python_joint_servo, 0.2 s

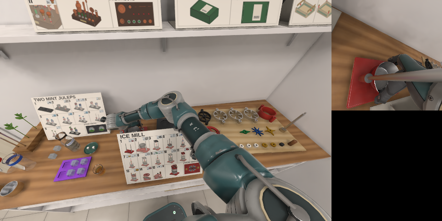R joints 79 5 -112 66 60 -79 114, 601 15 67, -14 1 -99, 73 -67 -11, 96, tips 15 -19 120, 21 111 122, 4 113 122, -12 113 118, -28 111 98. Torso joints 787. Base. Head -23 46. Camera 129 -33 709, 64 -27 -72, -39 -92 0
arm.servo_j([1.378, 0.090, -1.962, 1.159, 1.049, -1.384, 1.984])
arm.gripper.move(0.096)
arm.move_thumb(0.015, -0.019, 0.120)
arm.move_index(0.021, 0.111, 0.122)
arm.move_middle(0.004, 0.113, 0.122)
arm.move_ring(-0.012, 0.113, 0.118)
arm.move_little(-0.028, 0.111, 0.098)
torso.move(0.787)
base.move(0.000, 0.000, 0.000)
head.move(-0.399, 0.801)

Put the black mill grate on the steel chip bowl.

arm.move_index(0.021, 0.115, 0.119)
head.move(-0.396, 0.801)
